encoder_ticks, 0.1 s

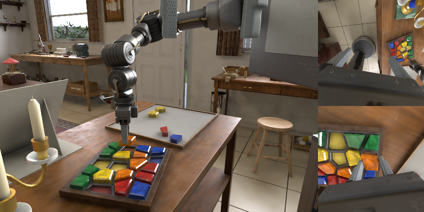R joints 83 42 -109 100 -68 -9 -25, 492 -315 70, 0 0 -100, -14 -99 0, 45. L joints 147 19 -124 125 -49 37 -137, 402 149 418, 0 0 -100, 49 -87 0, 110. Torso joints 785. Base. Camera 506 419 406, -17 -94 -29, -98 18 0
2997,2526,812,3182,1273,1946,1760,45,3726,2262,637,3472,1492,2473,491,110,785,0,0,2048

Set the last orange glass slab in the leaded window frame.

2995,2524,813,3177,1276,1950,1758,36,3726,2262,637,3472,1492,2473,491,110,785,0,0,2048
